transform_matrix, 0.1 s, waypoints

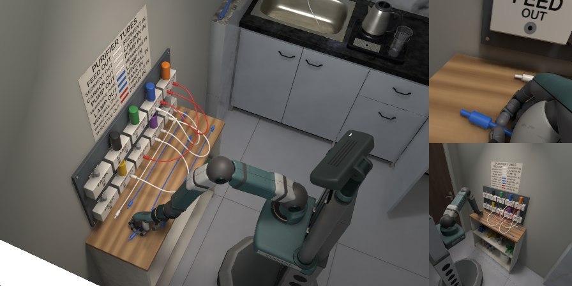R 631 270 797, 11 50 -86, 98 -21 0, 0, tips 19 37 106, 19 53 108, 7 44 71. Base. Camera 115 889 2517, 18 -57 -80, -92 -38 6
matrix: 0.177 0.978 0.110 0.631 0.839 -0.208 0.502 0.270 0.514 0.003 -0.858 0.797; gripper: 0.000; thumb: 0.019 0.037 0.106; index: 0.019 0.053 0.108; middle: 0.007 0.044 0.071
base: 0.000 0.000 0.000

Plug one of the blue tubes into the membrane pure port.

matrix: 0.178 0.978 0.111 0.631 0.839 -0.210 0.501 0.271 0.514 0.004 -0.858 0.826; thumb: 0.019 0.045 0.102; index: 0.020 0.045 0.104; middle: 0.007 0.044 0.067
